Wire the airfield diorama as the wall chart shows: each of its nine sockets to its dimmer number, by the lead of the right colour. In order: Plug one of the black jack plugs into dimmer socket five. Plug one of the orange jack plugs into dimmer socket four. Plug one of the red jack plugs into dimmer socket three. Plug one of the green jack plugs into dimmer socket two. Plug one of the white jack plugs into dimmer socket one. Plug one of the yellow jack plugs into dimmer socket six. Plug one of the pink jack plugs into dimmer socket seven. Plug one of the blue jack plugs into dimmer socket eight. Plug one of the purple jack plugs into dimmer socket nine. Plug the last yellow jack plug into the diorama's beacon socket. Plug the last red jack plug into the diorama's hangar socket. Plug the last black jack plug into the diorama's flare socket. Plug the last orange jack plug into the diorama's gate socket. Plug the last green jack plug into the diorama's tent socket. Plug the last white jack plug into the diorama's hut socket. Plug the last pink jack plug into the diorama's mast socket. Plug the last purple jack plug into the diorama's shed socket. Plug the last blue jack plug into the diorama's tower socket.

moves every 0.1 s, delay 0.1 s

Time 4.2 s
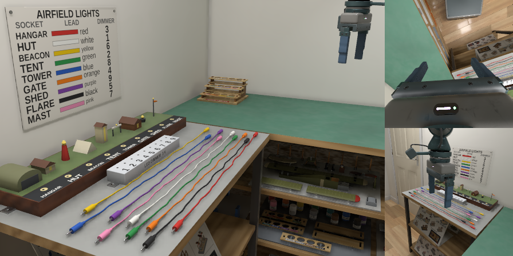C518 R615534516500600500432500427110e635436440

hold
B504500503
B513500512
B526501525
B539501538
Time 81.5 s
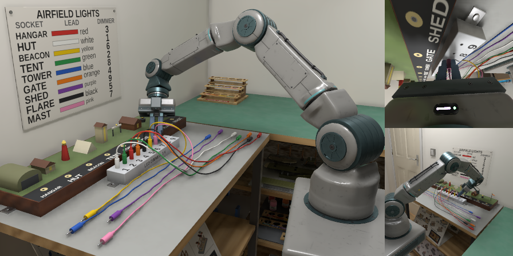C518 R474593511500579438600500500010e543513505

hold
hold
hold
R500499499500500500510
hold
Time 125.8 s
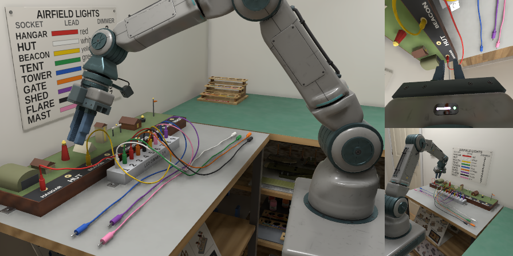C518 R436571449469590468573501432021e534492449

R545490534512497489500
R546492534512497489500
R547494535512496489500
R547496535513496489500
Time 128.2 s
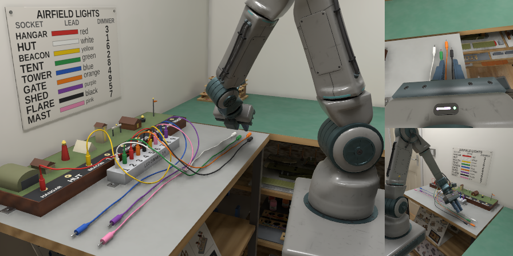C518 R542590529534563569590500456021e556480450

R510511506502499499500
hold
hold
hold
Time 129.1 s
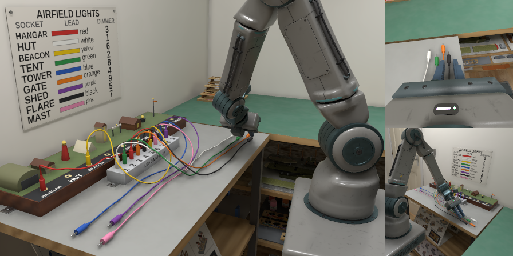C518 R547596535536561571589500455021e546484452

R506513511500502500500
R503512507
R501508503
R500505501
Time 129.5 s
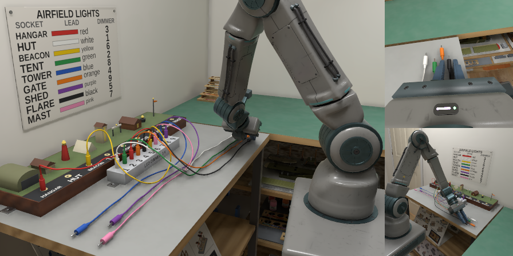C518 R549601540538561570588500452021e539489456

R500503500
hold
hold
R500503500499500500479
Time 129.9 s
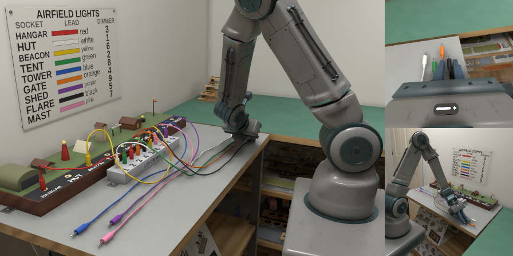C518 R549602540538561570588501452020e537490456

hold
hold
hold
R499494498497500500500
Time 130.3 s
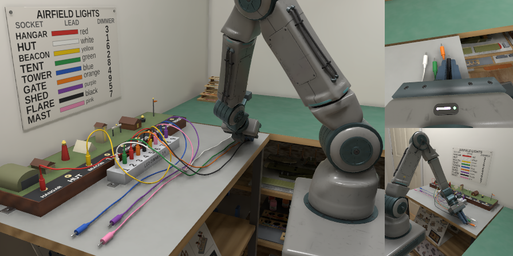C518 R549602540538561570588501452011e537490456

R494480496495501501500
R484469497491503505500
R473467501486505509500
R464472508481505512500
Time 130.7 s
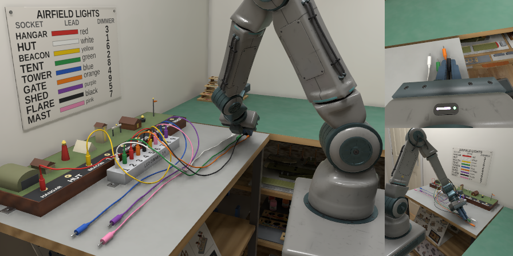C518 R546595539537566565587500450011e548484456

R458480514479505513500
R455485517479506514500
R454488518479506515500
R455489518479506516500
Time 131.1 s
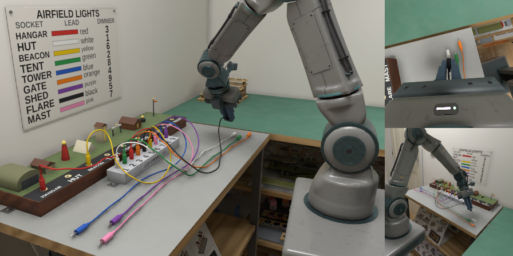C518 R530585544528587540582500443011e555482463

R456489519480505516500
R456490520481505516500
R457490520481506517500
R458491519481507517500
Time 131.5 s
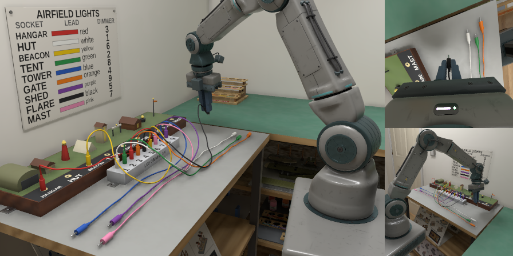C518 R511580551509599512577500436011e552488478

R458491519481506517500
R458492519481506518500
R459492520482507518500
R459494517482507519500
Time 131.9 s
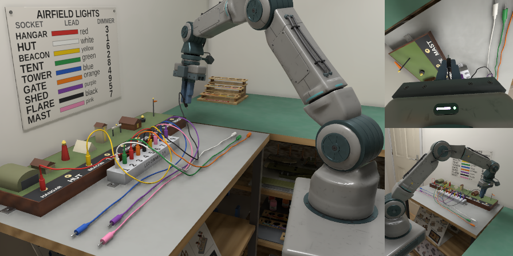C518 R493576559485598485571500430010e548500496

R458496511483506519500
R463502498485505517500
R471510481489505513500
R482520475493503508500
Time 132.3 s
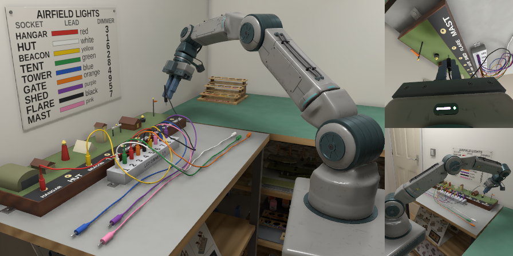C518 R477574564459584465565501424010e547515510

R492529482
R502529492e497500498
R509521494
R510510494
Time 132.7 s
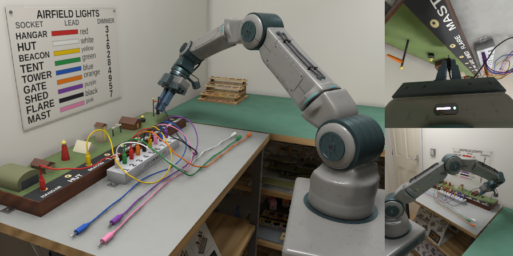C518 R472584556452579461563501423010e548513509

R506505497
R502502499
hold
hold
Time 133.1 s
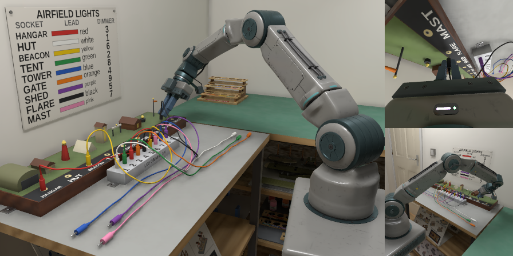C518 R475587555452579461563501423010e549512508

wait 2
R500502501500501499500
R500504501
R500506500
R500506500
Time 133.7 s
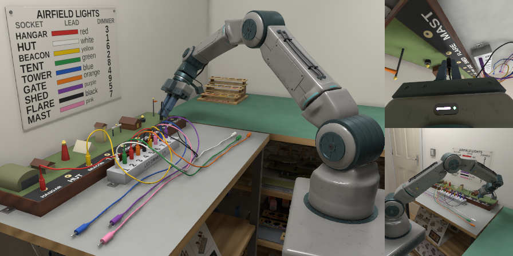C518 R475587555452579462563500422010e548512508

R500506500
R500508500
R500510500
R500513500500501499500
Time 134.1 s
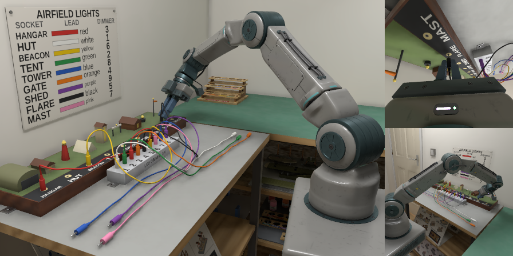C518 R475588555452579462563501422010e548513509

R500515500
R499501500500500499500
hold
hold
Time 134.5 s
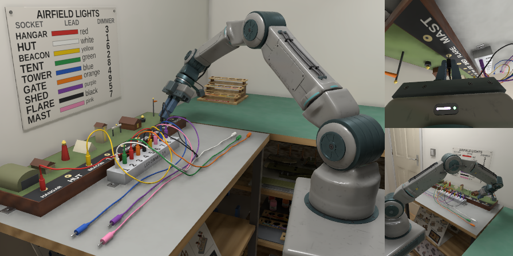C518 R475589555451578461562500422011e549513509

hold
hold
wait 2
R500498500501500498500
R500495500502500496500
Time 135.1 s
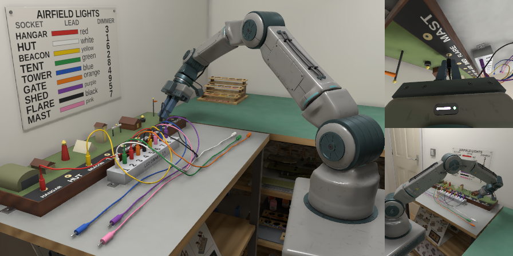C518 R475589555451579462563500422010e549513509

R501495499503500495500
R502497500504500495500
R501498500
hold
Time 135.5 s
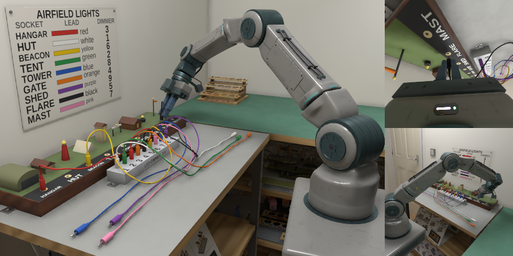C518 R475587555457583465562500422010e547511506

hold
hold
hold
R500501500
R500504500500500501500
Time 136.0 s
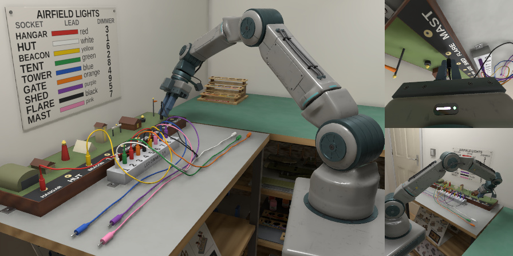C518 R475587555457584465562500422010e547511506

R500506500
R500506500
R500505500
R500506500
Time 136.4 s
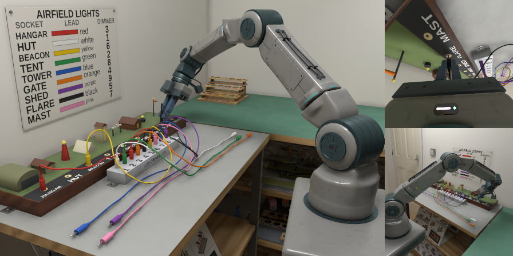C518 R475589555456583466562500422011e547511506

R500507499
R499508499
R499509499
R499509499
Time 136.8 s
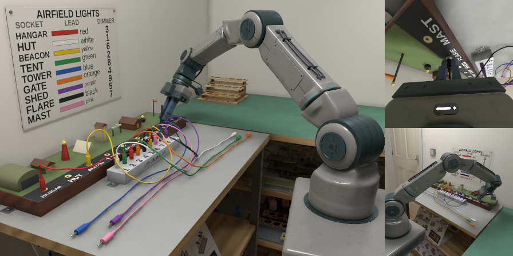C518 R475591555456583466562501422010e547512507

R499511499
R499512499
R499513499
R500513499
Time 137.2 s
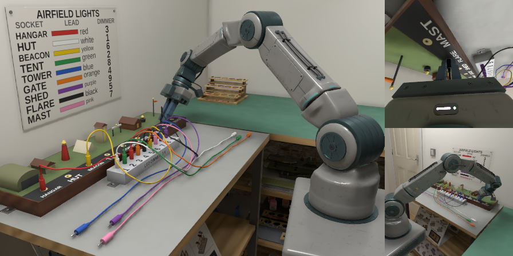C518 R475592555456583466562501422011e547512507

R500515499
R499501500500500499500
hold
hold
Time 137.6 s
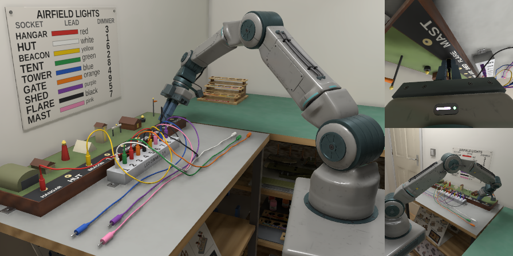C518 R475592555456583465562501422010e547512508

hold
hold
hold
R500501499500500500510
hold
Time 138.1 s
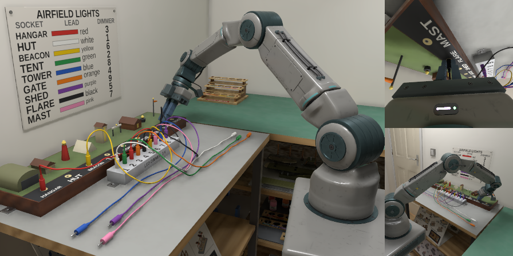C518 R475592555456583466563501422013e547512507

hold
hold
R502495501
R506481504
R511468507501499498500
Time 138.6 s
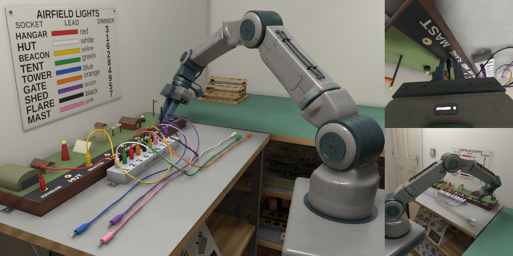C518 R475591555456583465563501422020e547512507

R518461507507496491500
R525464503512494485500
R533473497515492483500
R541484493517492482500
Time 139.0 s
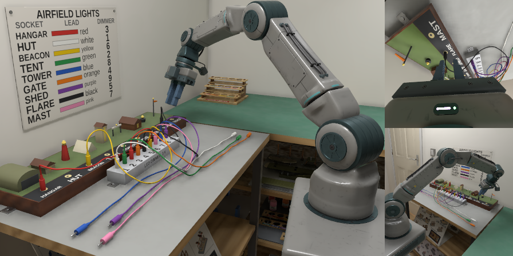C518 R484576557470592474567500426020e548506502

R545494490518492481500
R545500487519491482500
R545504487519491482500
R545505488519492483500
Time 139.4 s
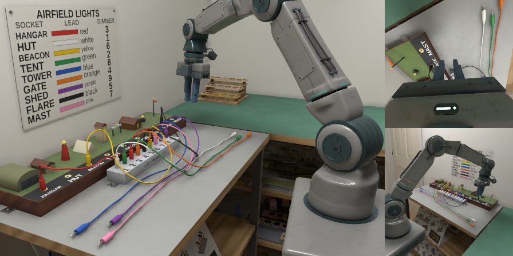C518 R502574553496600497576501435020e551493487

R544505488520492483500
R545507487521492484500
R544509487521492485500
R543512487521492485500
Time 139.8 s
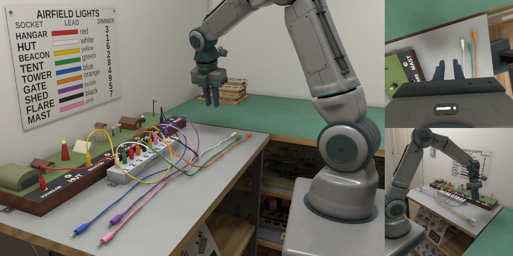C518 R521576548518595526582500443020e557484471

R540517488522492485500
R537522488522492486500
R533526489522492488500
R529528490520492490500
